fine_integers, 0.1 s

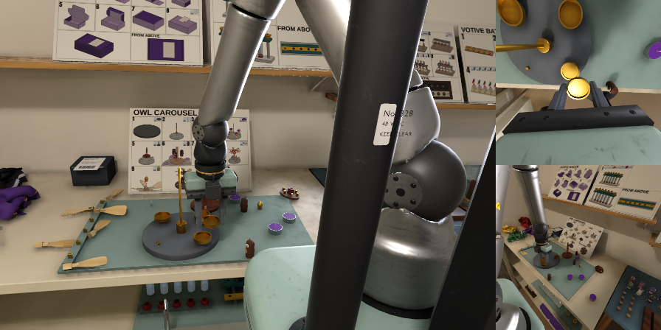R 344 258 897, 0 0 -100, 12 -99 0, 43. Camera -304 291 1295, 92 -17 -36, -16 -99 4
34393,25850,89730,31356,1852,36,4333

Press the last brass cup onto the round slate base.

34763,31141,89725,31383,1727,39,3741
